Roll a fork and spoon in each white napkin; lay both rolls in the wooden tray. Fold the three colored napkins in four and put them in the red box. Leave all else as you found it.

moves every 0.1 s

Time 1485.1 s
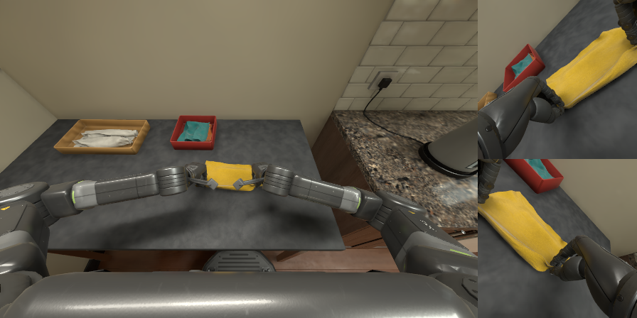C553 R519642326500600500484500599000t515536626i522549625m507550626r487547622l472549609e600603283 L466642326501600500485500401000t514461624i521450626m502451626r487453622l472451609e386586279 E500553

R501503488 L501503488
R501501492 L501501492
hold
hold
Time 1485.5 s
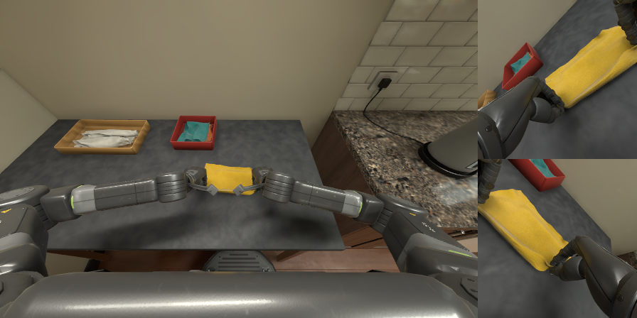C553 R519643323500600500484500599000t515536626i522549625m507550626r487547622l472549609e601604282 L466643323501600500485500401000t514461624i521450626m502451626r487453622l472451609e385587278 E500553

hold
R500500500
hold
L500499500
hold
L500500501
hold
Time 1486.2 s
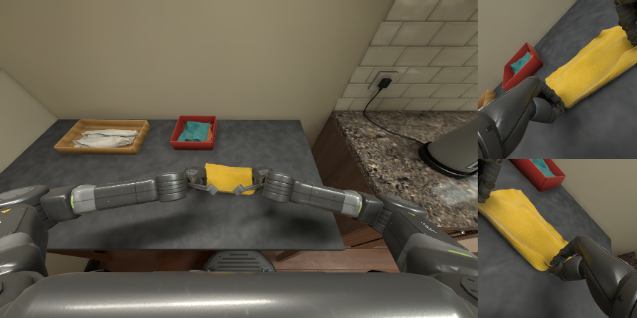C553 R519643323500600500484500599000t515536626i522549625m507550626r487547622l472549609e601604282 L466643323500600500485500401000t514461624i521450626m502451626r487453622l472451609e385587277 E500553

hold
L500499499
hold
Rt504537482i497483492m498489494r500502500l500502501 Lt505469485i498519492m502508495r500498500l500498500
Rt502518492i499499498m498502497r500508500l498510502 Lt502487494i500502498m501496498r499488501l498491501
Rt500493498i499516501m499517499r500522500l499520501 Lt501510499i500484500m501485500r499479501l499480501
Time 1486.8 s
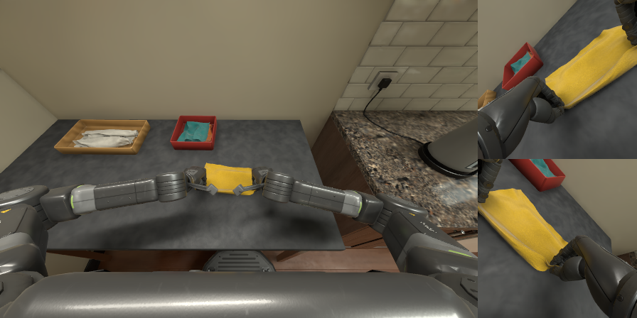C553 R519643323500600500484500599000t515538625i522551626m502551626r487550622l471553610e601604282 L466643323501600500485500401000t514461624i521449626m502449626r487449622l471448609e385587277 E500553

Rt500482499i499517499m501520499r499525501l501521499 Lt501518500i500478500m501482500r500478500l500479500
Rt500478500i499522499m501519499r501515500 Lt501522501i499479499m502485499r501486499
Rt500488501i500512500m501509500r501507499l501508499 Lt500512501i500490500m501489500r501493499l501492499
Rt500497500i500505500 Lt500504500l501496500
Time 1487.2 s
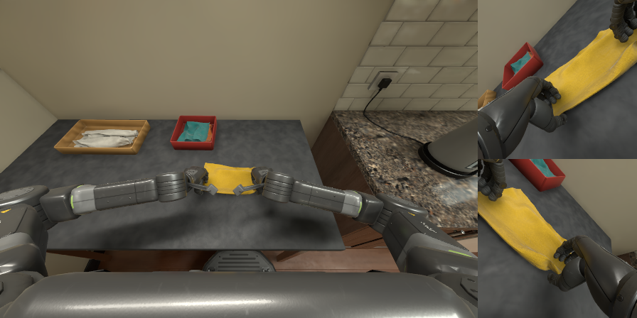C553 R519643323500600500484500599036t515521624i521572625m504573625r487572622l472573609e601604282 L466643323500600500485500401034t515479624i521427625m504431625r487428622l471428610e385587277 E500553

Lm500497500
Ri500499500 Lt500499500l501499500
hold
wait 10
R501491499 L501490499
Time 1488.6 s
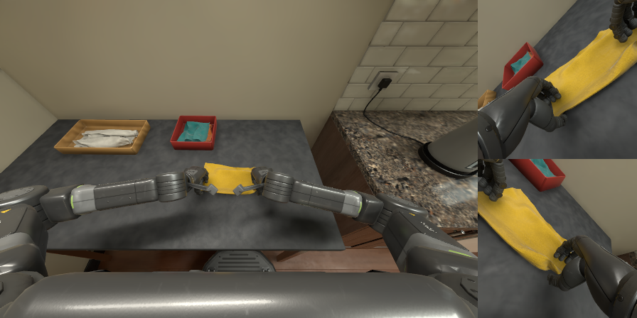C553 R519643323500600500484500599038t515520624i521573625m504574625r488574622l472576609e601604282 L466643323500600500485500401038t515479624i521427626m504427625r487426621l473424609e385587277 E500553

R501482498 L501482498500501500500
R502477498500499500500 L500479498500503500500
R504478498500497500500 L499481499500506500500
R510478500500495500500 L499480501500509500500
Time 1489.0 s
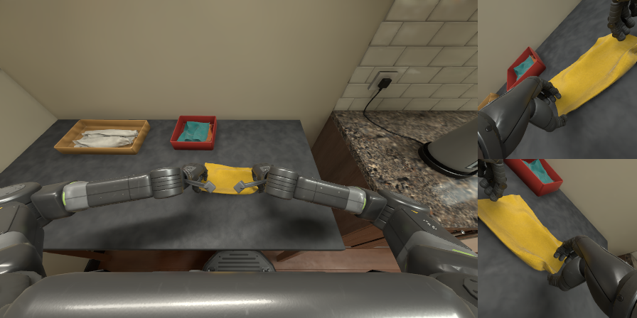C553 R520636322500600500482500598038t515520624i521573625m504574625r488574622l472576609e602602283 L466636323501600500481500402038t515479624i521427626m504427625r487426621l473424609e384583278 E500553

R515477502500494500500 L499481502500512500500
R523478504500493500500 L499483504500513500500
R529480505500493500500 L498485505500514500500
R533483506500493500500e534472486 L497488506500513500500
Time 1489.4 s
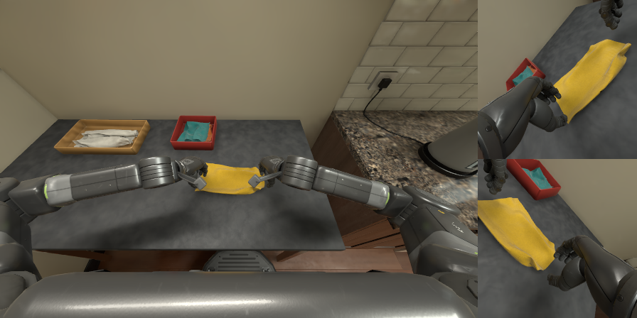C553 R528628324500600500473500596038t515520624i521573625m504574625r488574622l472576609e611594281 L465630324500600500465500406038t515479624i521427626m504427625r487426621l473424609e381577277 E500553

R533487507500494500500 L497491507500511500500e493486498
R532491507500495500500 L497495507500510500500
R529494507500496501500 L498496506500508500500
R520497505 L498499504500505500500
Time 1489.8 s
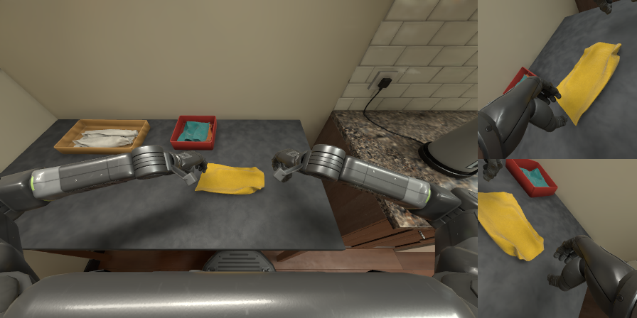C553 R539624326500600500467500594038t515520624i521573625m504574625r488574622l472576609e622584274 L464627326500600500453500412038t515479624i521427626m504427625r487426621l473424609e378573276 E500553

R509498502500499500500
R501499500
hold
hold
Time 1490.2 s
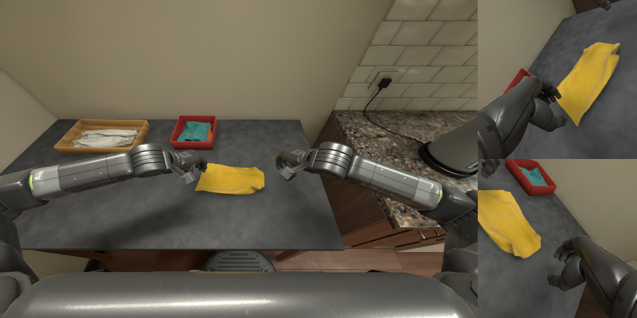C553 R543623327500600500465500594038t515520624i521573625m504574625r488574622l472576609e624583273 L464627327500600500450500413038t515479624i521427626m504427625r487426621l473424609e378573276 E500553

hold
hold
R499500499
hold
hold
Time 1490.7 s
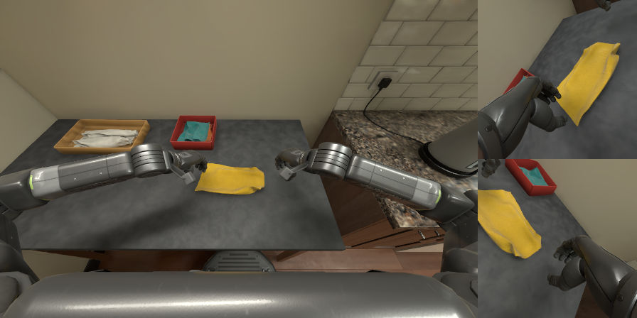C553 R542624327500600500465500594038t515520624i521573625m504574625r488574622l472576609e623583273 L464627327500600500450500413038t515479624i521427626m504427625r487426621l473424609e378573276 E500553

R500500500
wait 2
L504499500500504500500t500506500i500495500m500494500r500494500l500494500
L508499501500508500500t500510500i500490500m500490500r500490500l500490500
L510499502500511500500r500491500
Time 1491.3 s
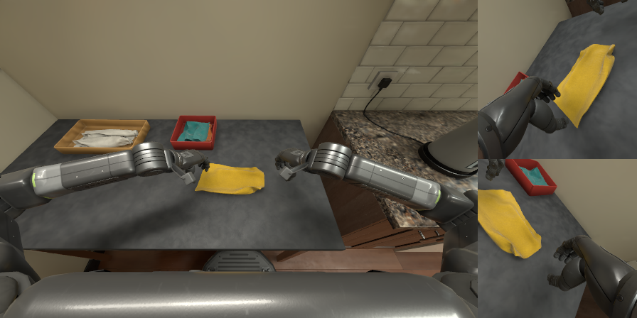C553 R542624327500600500465500594038t515520624i521573625m504574625r488574622l472576609e623583273 L465627328500600500445500417052t515486624i521419626m504419625r487419622l472416610e379573277 E500553

L510499502500512500500
L512500502500513500500t500502500
L513500502500514500500
L514501502501515500500
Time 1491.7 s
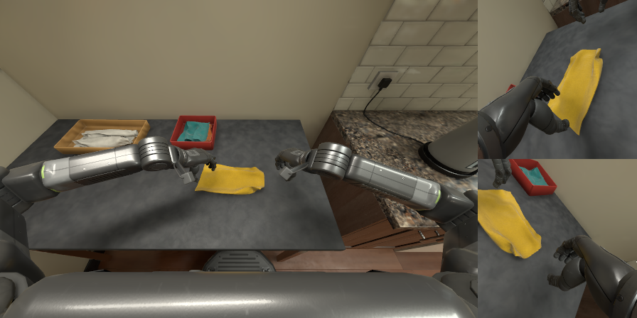C553 R542624327500600500465500594038t515520624i521573625m504574625r488574622l472576609e623583273 L470628329500600500430500428058t515490624i521417626m504417625r487416621l473414609e381572280 E500553

L514501503501515500500
L515502503500516500500
L516501503500517499500
L518502503500519499500
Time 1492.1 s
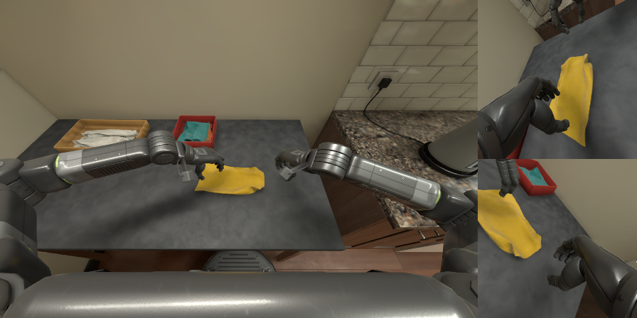C553 R542624327500600500465500594038t515520624i521573625m504574625r488574622l472576609e623583273 L476629330500600500416500446058t515490624i521417626m504417625r487416621l473414609e384572284 E500553

L518503502500519500500e514497517
L518503503500519500500
L518502503500519500500
R500499499 L520503503500519500500
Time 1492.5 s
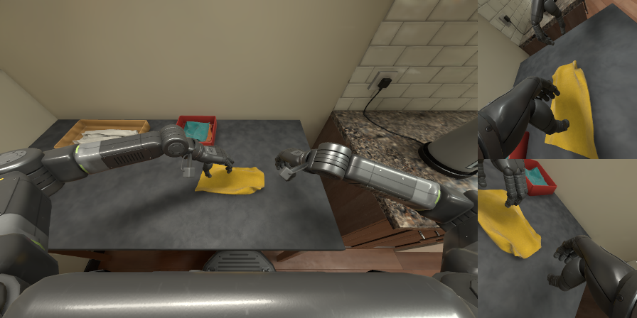C553 R542624327500600500465500594038t515520624i521573625m504574625r488574622l472576609e623583273 L484630331500600499405500470058t515490624i521417626m504417625r487416621l473414609e390572291 E500553

L521503503501518500500
L521503502501517499500
L519504502500516499500
L516505501500516500500
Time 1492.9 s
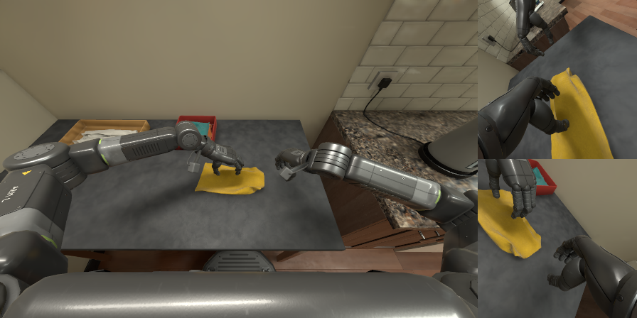C553 R542624327500600500465500594038t515520624i521573625m504574625r488574622l472576609e623583273 L492632332501600500400501492058t515490624i521417626m504417625r487416621l473414609e398574297 E500553

L512506501500515500500
L507506500500513500500
L504508500500510500500
L501513499500506500500
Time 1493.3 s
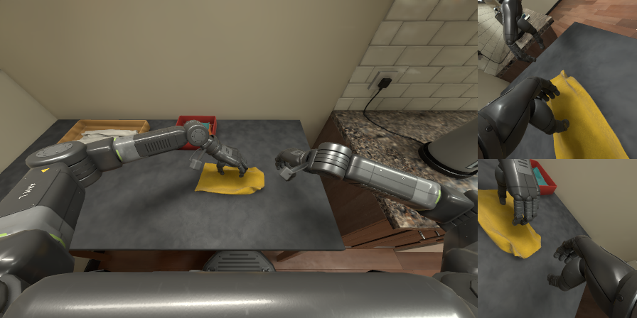C553 R542624327500600500465500594038t515520624i521573625m504574625r488574622l472576609e623583273 L494635333500600499400500509058t515490624i521417626m504417625r487416621l473414609e403576300 E500553

L500518499
L499514499e502504500
hold
L499500499501500500500
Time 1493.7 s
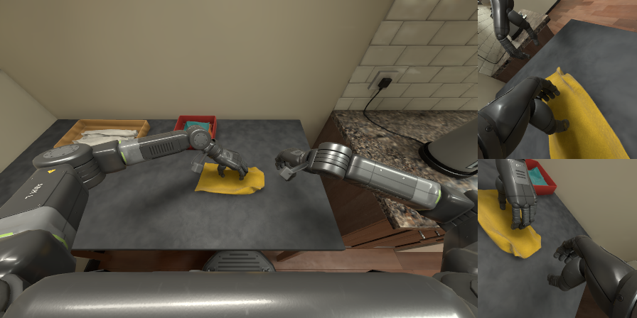C553 R542624327500600500465500594038t515520624i521573625m504574625r488574622l472576609e623583273 L495640333500600499401500510058t515490624i521417626m504417625r487416621l473414609e405578301 E500553

hold
hold
L499502499
L500505500
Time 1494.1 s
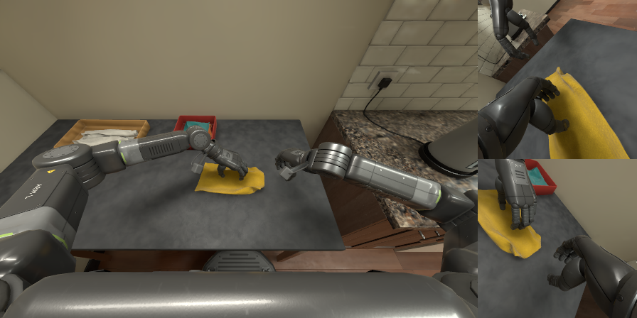C553 R542624327500600500465500594038t515520624i521573625m504574625r488574622l472576609e623583273 L494640333500600500401500510058t515490624i521417626m504417625r487416621l473414609e405578300 E500553

L500507500
L500507499
L499507498
L499507499
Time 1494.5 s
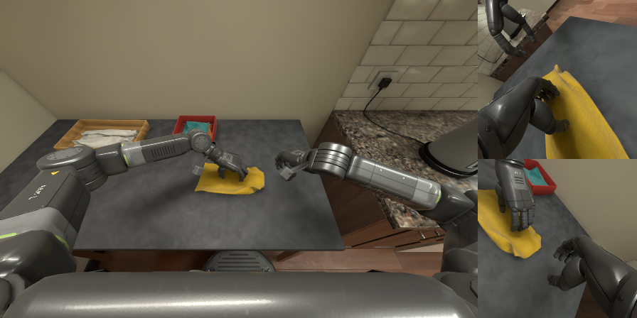C553 R542624327500600500465500594038t515520624i521573625m504574625r488574622l472576609e623583273 L494644333500600500401500510058t515490624i521417626m504417625r487416621l473414609e405580300 E500553

L500504499
L500501499
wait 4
L499499499
hold
hold
hold
L499500499
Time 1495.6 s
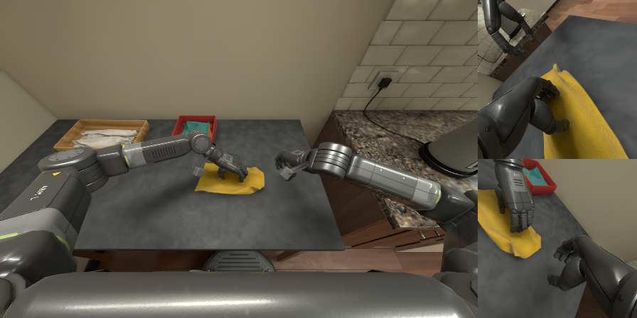C553 R542624327500600500465500594038t515520624i521573625m504574625r488574622l472576609e623583273 L494645333500600500401500510058t515490624i521417626m504417625r487416621l473414609e405581300 E500553

L499502499
L499503499
L500504499
L500504499
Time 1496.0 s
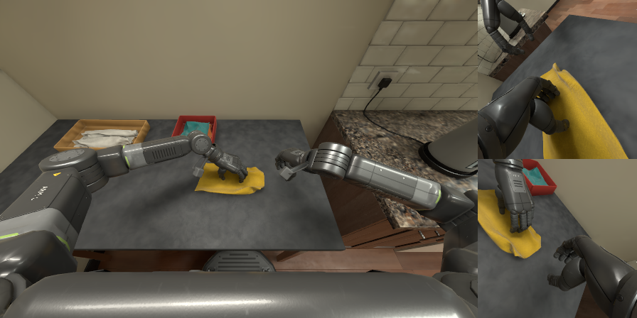C553 R542624327500600500465500594038t515520624i521573625m504574625r488574622l472576609e623583273 L495645333501600500401501510058t515490624i521417626m504417625r487416621l473414609e406581300 E500553

hold
hold
L499503499m500499501
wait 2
L498503499t500494500i500505500m500505500r500505500l500504500
L497504499
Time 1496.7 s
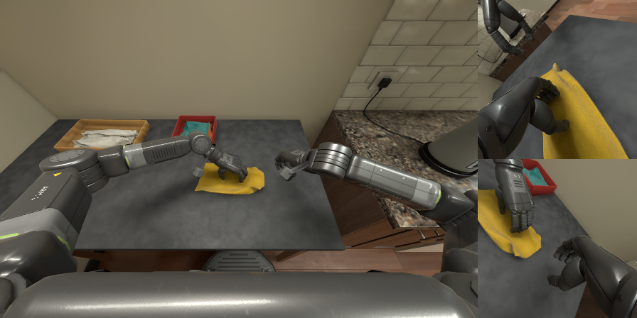C553 R542624327500600500465500594038t515520624i521573625m504574625r488574622l472576609e623583273 L495645333501600500401501510058t515490624i521417626m504417625r487416621l473415609e406581300 E500553

L496504499r500505500l500504500
L495504499t500495500i500505500m500505500r500505500l500504500
L494503499i500505500m500505500r500505500l500504500
L494504499t500496500i500505500m500505500r500505500l500504500
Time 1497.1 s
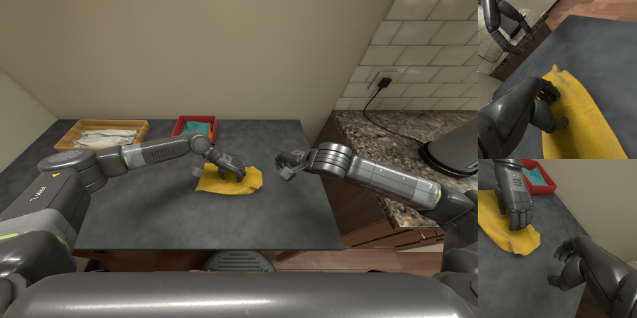C553 R542624327500600500465500594038t515520624i521573625m504574625r488574622l472576609e623583273 L493645333501600500401501510046t515485624i521422626m504425625r487424622l473422609e405581300 E500553

L494504499t500496500i500506500m500505500r500505500l500504500
L494504499t500496500i500506500m500505500r500505500l500504500
L494504499t500496500i500506500m500505500r500505500l500504500
L494504499t500496500i500506500m500505500r500505500l500504500
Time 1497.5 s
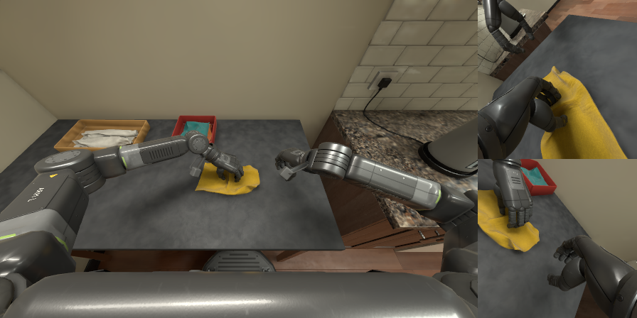C553 R542624327500600500465500594038t515520624i521573625m504574625r488574622l472576609e623583273 L492645333501600500401501510036t515480624i521428626m504431625r487431622l472427609e404581299 E500553

L494504499t500496500i500506500m500505500r500505500l500504500
L494504499t500496500i500506500m500505500r500505500l500505500
L494504499t500497500i500506500m500505500r500505500l500505500
L494504499t500497500i500506499m500505500r500505500l500506500
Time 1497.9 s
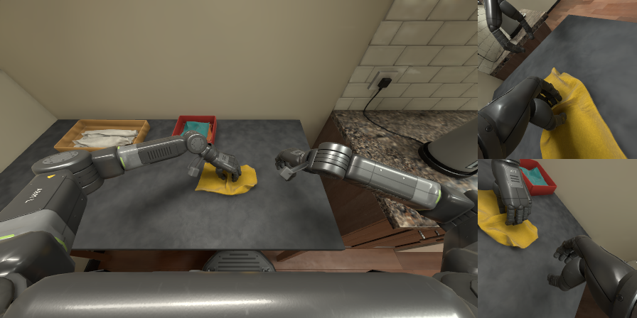C553 R542624327500600500465500594038t515520624i521573625m504574625r488574622l472576609e623583273 L491645333501600500401501510025t515475624i521434626m504437625r487437622l472433610e403581298 E500553

L494504499t500497500i500506499m500505500r500505500l500506500
L494503499t500497500i500505500m500505500r500505500l500506500
L494503499t500497500i500504500m500505500r500505500l500506500
L494504500t500497500i500504500m500505500r500505500l500506500
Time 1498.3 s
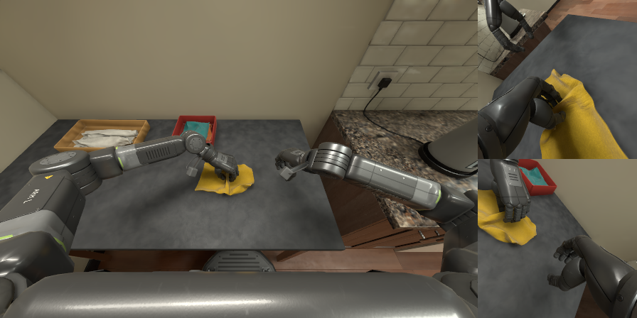C553 R542624327500600500465500594038t515520624i521573625m504574625r488574622l472576609e623583273 L490645333501600500401501510016t515471624i521439625m504442625r487443622l472439610e402581298 E500553

L494504500t500496500i500505500m500505500r500505500l500506500
L493504499t500496500m500504500r500505500l501506500
L494504499t500496500i500505500m499504500r500505500l501506500
Lt500496500i500505500m499505500r500505500l500505499
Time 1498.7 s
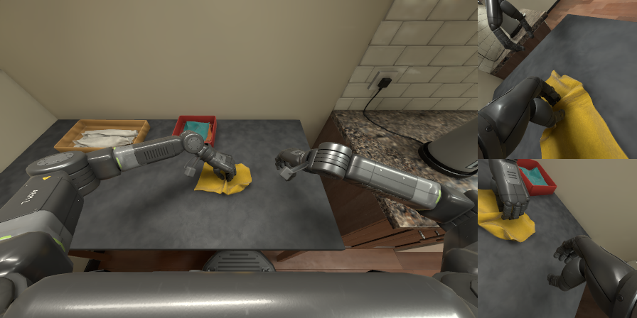C553 R542624327500600500465500594038t515520624i521573625m504574625r488574622l472576609e623583273 L488645334501600500401501510006t515468624i521445625m504448625r487450622l472448610e401581297 E500553

Lt500495500i500505500m500505500
L497504499t500494500i500506499
L497504499t500498500i500506499m500500499
Lt501484495i499509497m500505498
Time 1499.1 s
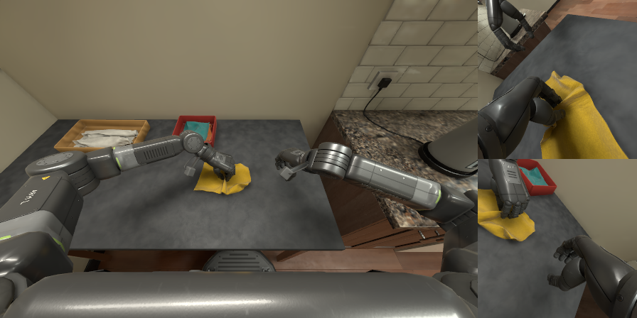C553 R542624327500600500465500594038t515520624i521573625m504574625r488574622l472576609e623583273 L488645334501600500401501510004t515468625i521448626m504450626r487453622l472451609e401581297 E500553

Lt503471489i498515494m501509496
Lt504461481i498519490m502512494
L498503499
hold
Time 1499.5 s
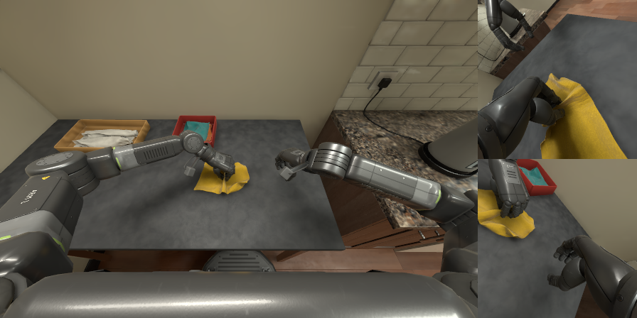C553 R542624327500600500465500594038t515520624i521573625m504574625r488574622l472576609e623583273 L488645334500600500401500510000t515465625i520450625m502452625r487453622l472451609e401581297 E500553

L499503499
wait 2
L499497499
L499494499
L500489499
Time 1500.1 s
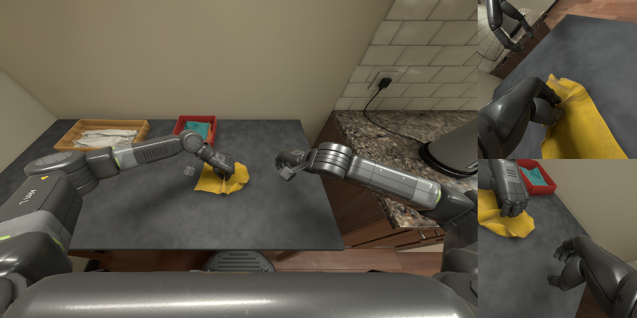C553 R542624327500600500465500594038t515520624i521573625m504574625r488574622l472576609e623583273 L487644334500600500401500510000t515464624i521449625m502452626r487453622l472451609e401580297 E500553

L500486499
L499482499
L499481499
L499481499
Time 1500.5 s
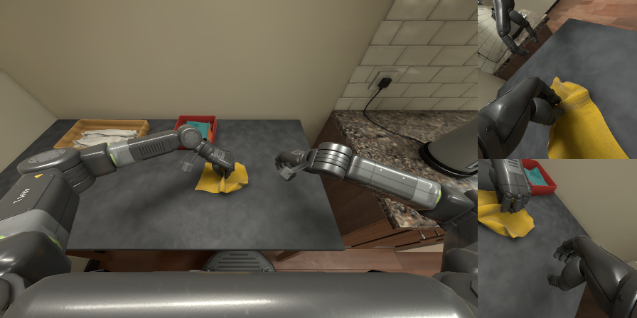C553 R542624327500600500465500594038t515520624i521573625m504574625r488574622l472576609e623583273 L487638333500600500401500510000t515464624i521449625m502452626r487453622l472451609e400578297 E500553

L500483499
L499485499
L499488499
L499493499
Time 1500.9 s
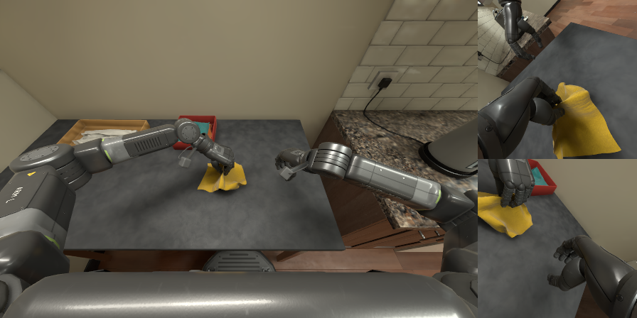C553 R542624327500600500465500594038t515520624i521573625m504574625r488574622l472576609e623583273 L487633333500600500401500510000t515464624i521449625m502452626r487453622l472451609e399575298 E500553

hold
L500498499
hold
L500499499
L499496499
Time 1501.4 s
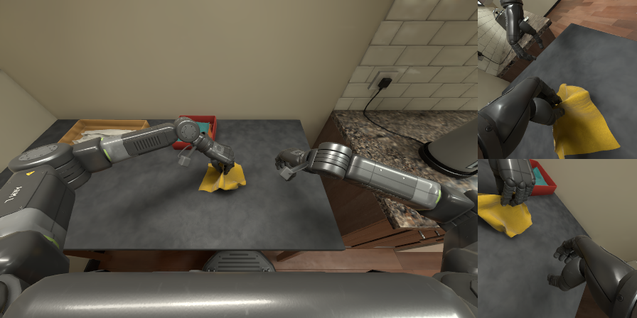C553 R542624327500600500465500594038t515520624i521573625m504574625r488574622l472576609e623583273 L487632333500600500401500510000t515464624i521449625m502452626r487453622l472451609e399575298 E500553

L499489499
L499482500
L499480500
L498480499e497488502
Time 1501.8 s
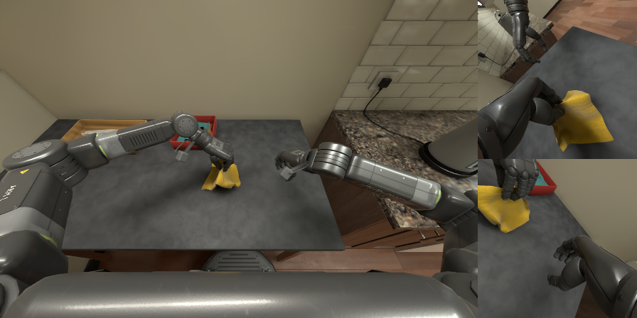C553 R542624327500600500465500594038t515520624i521573625m504574625r488574622l472576609e623583273 L487626334500600500401500510000t515464624i521449625m502452626r487453622l472451609e398573298 E500553

L498481498
L497481499
L497480499500498500500
L495478499500495500500
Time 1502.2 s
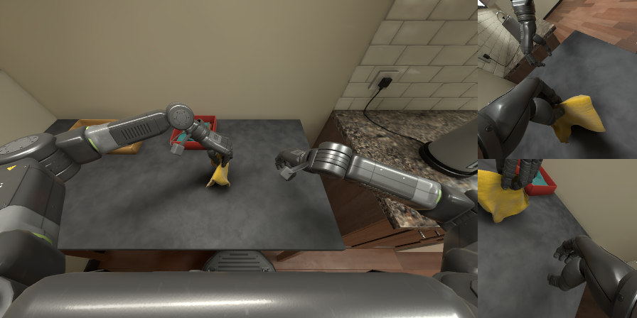C553 R542623327500600500465500594038t515520624i521573625m504574625r488574622l472576609e623583273 L486618333500600500400500508000t515464624i521449625m502452626r487453622l472451609e397569298 E500553

L492477498500490499500
L488476498500486499500
L486478497500484499500
L484483497500484499500
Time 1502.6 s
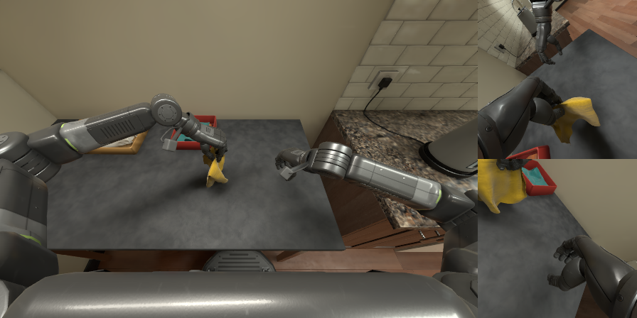C553 R542623327500600500465500594038t515520624i521573625m504574625r488574622l472576609e623583273 L482610333501600500401501490000t515464624i521449625m502452626r487453622l472451609e391564294 E500553

L484490497500483499500
L485495497500482499500
L485498496500482499500e485493484
L484499496501482499500
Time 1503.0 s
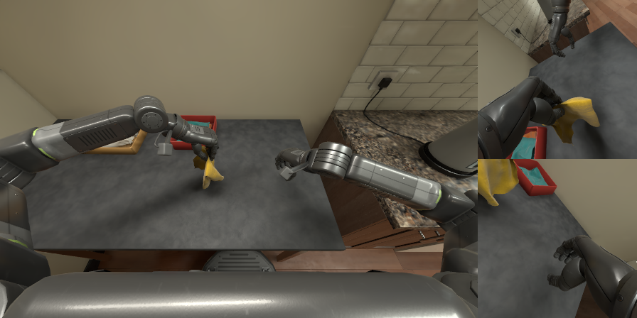C553 R542623327500600500465500594038t515520624i521573625m504574625r488574622l472576609e623583273 L476608332503600501406503467000t515464624i521449625m502452626r487453622l472451609e384562288 E500553

L484499496501481499500
L484499496501480500500
L484499496501480500500
L484500495501480500500
